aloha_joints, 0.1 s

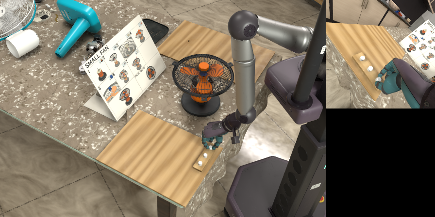R joints -80 67 17 117 41 -48 -17, 65 413 36, 0 0 -100, 51 86 0, 3, tips 15 34 124, 16 59 125, 6 44 72, -10 40 64, -21 39 58. Torso joints 789. Base. Camera -839 946 1391, 64 -23 -74, -35 -94 -1
[-1.402, 1.170, 0.294, 2.037, 0.707, -0.842, -0.291, 0.03, 0.015, 0.034, 0.124, 0.016, 0.059, 0.125, 0.006, 0.044, 0.072, -0.010, 0.040, 0.064, -0.021, 0.039, 0.058, 0.789, 0.000, 0.000, 0.000]

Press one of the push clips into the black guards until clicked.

[-1.403, 1.153, 0.297, 2.044, 0.723, -0.836, -0.298, 0.01, 0.017, 0.050, 0.119, 0.018, 0.045, 0.120, 0.006, 0.044, 0.069, -0.010, 0.040, 0.061, -0.021, 0.039, 0.056, 0.789, 0.000, 0.000, 0.000]
